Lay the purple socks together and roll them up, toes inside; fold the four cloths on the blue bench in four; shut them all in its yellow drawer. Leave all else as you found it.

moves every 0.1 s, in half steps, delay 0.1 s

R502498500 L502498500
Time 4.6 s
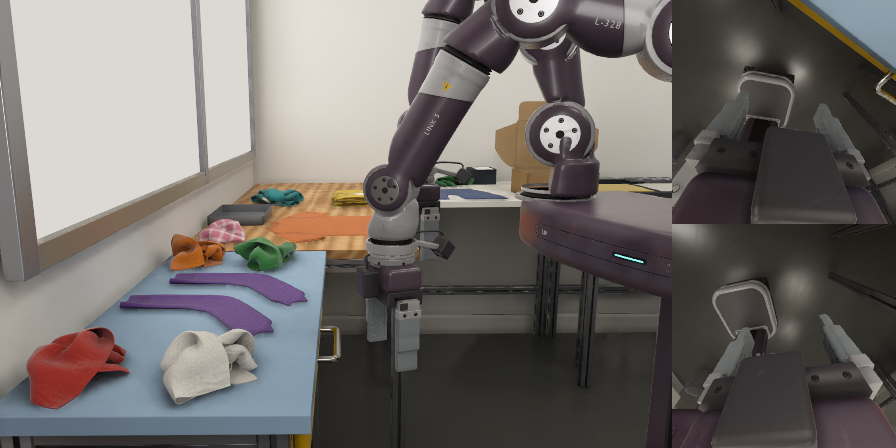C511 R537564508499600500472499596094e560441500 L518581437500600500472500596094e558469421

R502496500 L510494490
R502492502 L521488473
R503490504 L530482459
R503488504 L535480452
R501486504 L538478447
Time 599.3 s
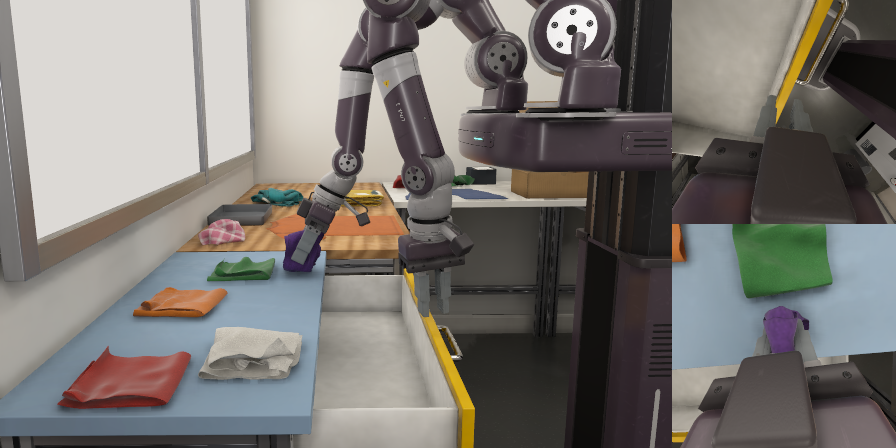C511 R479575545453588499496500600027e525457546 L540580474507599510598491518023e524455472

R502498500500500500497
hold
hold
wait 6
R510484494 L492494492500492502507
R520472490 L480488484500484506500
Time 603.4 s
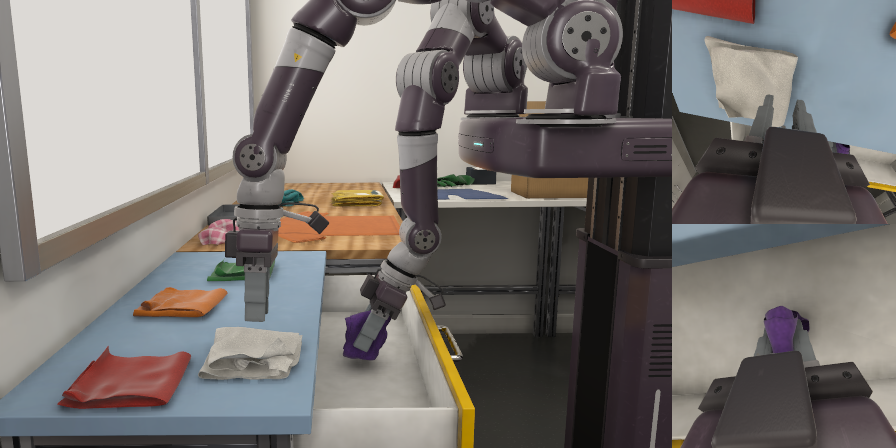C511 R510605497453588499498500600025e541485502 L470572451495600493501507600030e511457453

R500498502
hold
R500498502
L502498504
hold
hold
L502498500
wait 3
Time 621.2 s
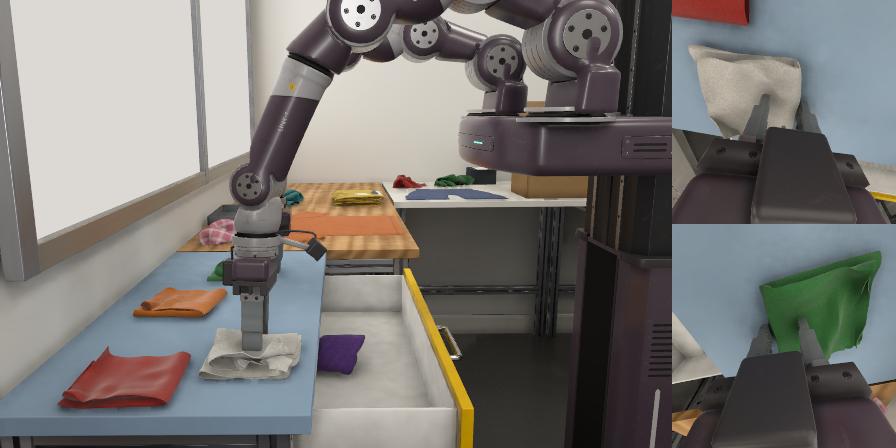C511 R461582547491600497400491502039e505467548 L469582448496600492505508600040e509467452

R498502500 L502504496
R494502500500500502497 L502504494498500500497
R494502500 L502502494
R494502498500498500497 L502504492500500500497
R492502498 L502504490
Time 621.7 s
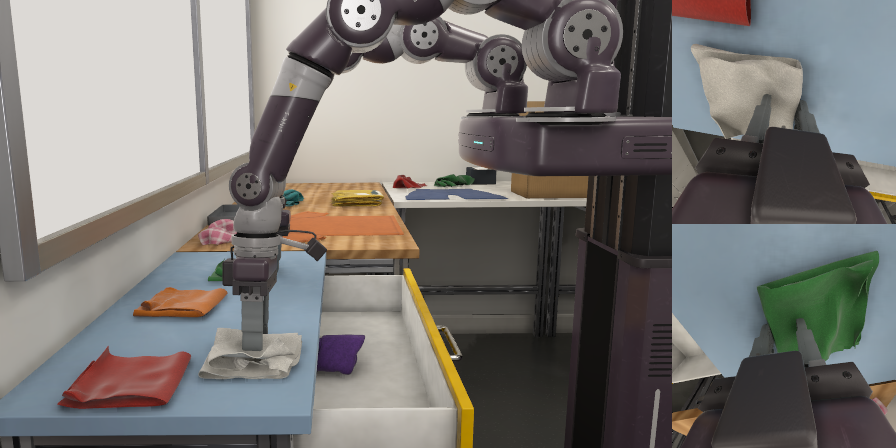C511 R460582547491600497400491502031e505468548 L469582447496600492505508600034e509467451

R496502500498500500497 L502502490498500500497
R496502500
R498502500500500502497 L500502494498500500497
R496502500 L500504492
R498502498500500500497 L500504494500500502497
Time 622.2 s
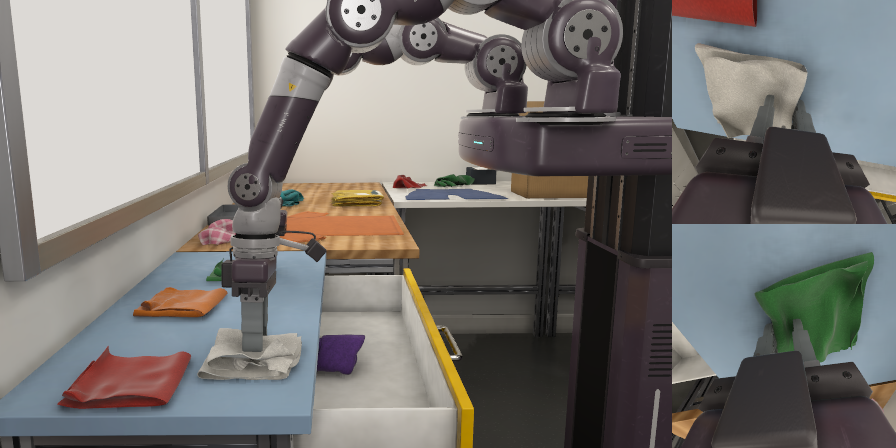C511 R459582547491600497400491502026e505468548 L469582446497600491505509599028e509467451

hold
R502502500500500500497 L502502496500500500497
R502502500
R504502500500500498497 L502504498500500500497
hold
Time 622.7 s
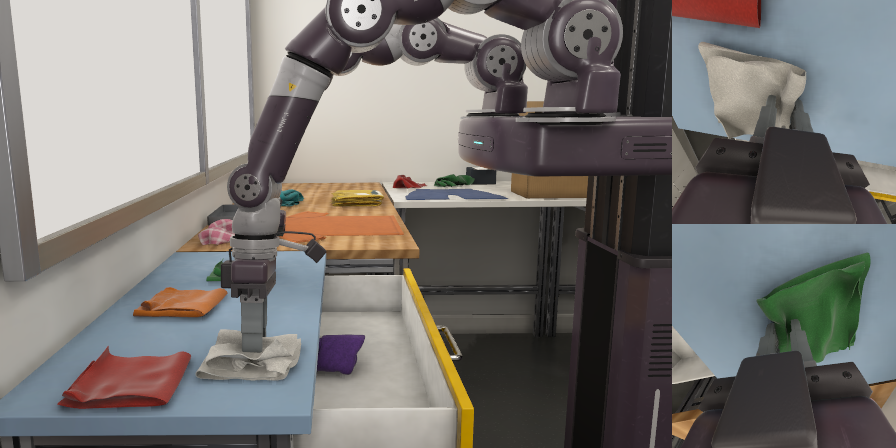C511 R458582547491600497400491502019e504468548 L469582445496600491505509599022e509467450

R504502500500500500497 L502502500500500500497
hold
R504502498500500498497 L502504500500500500497
hold
R504502500500500498497
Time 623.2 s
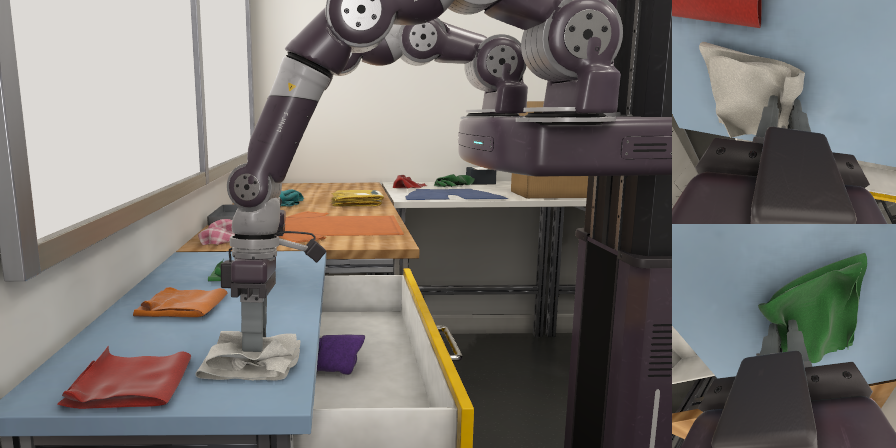C511 R458582547491600497400491502014e504468548 L469582445497600491505509599019e509467450

hold
R504502500500500500497
R504502500500500500496 L502502500500500502494
R504504500500500500496
L502504498500500500495
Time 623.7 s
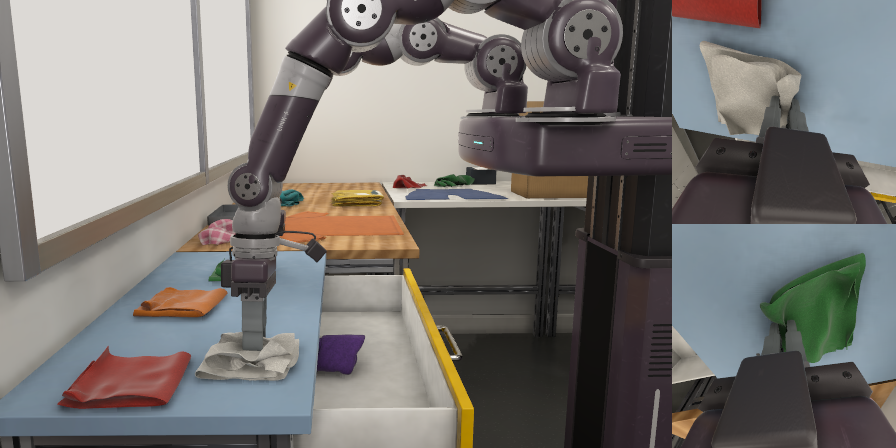C511 R458582547490600497400490502010e504468548 L469582445496599491505509599014e509466451

R504502500
L502504498502500500497
L502502500
R504504500500500498497 L504504500500500500497
R504504500500500498497
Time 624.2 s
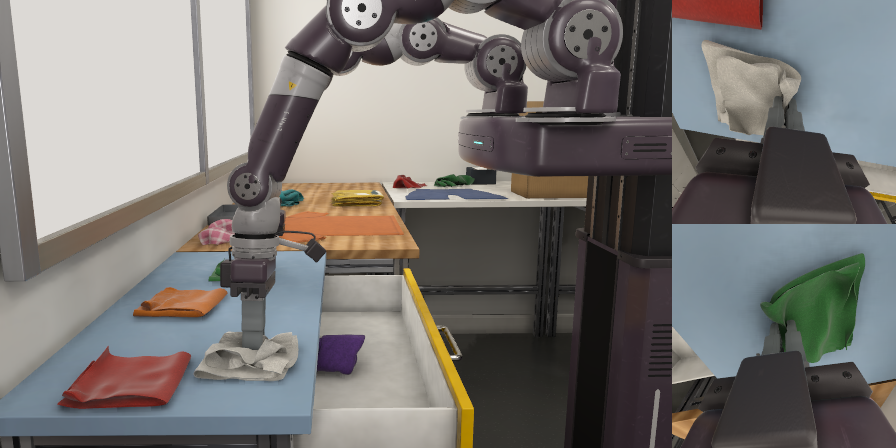C511 R458582547491600497400491501010e504468548 L469582445496600491505509599004e509466450

hold
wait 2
R504498500 L504498500
R502492500 L504492500
R500486500498500500497 L502486498
R500480500500500500497 L502480498
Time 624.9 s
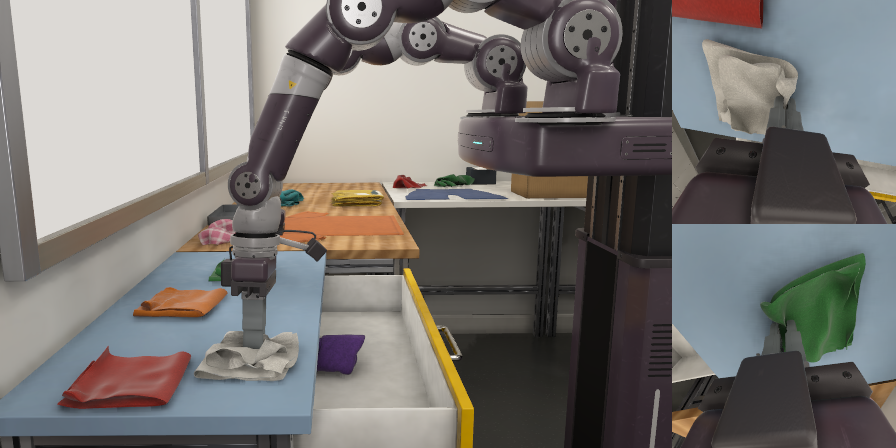C511 R458581547491600497400491501010e505467548 L469581445496600491505509599004e509465450

R502478500500500500500 L504478498
R500480500500500500497 L502480498
R500484500 L502484498
R502488500 L500488500
hold
